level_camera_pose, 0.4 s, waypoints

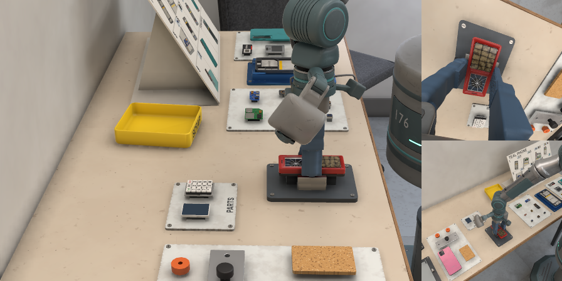R 147 604 1003, 0 100 -9, -7 -9 -99, 45. Camera 652, -2 48 88, 100 3 0
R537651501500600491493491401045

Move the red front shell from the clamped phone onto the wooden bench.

R537650501500600491493491401035
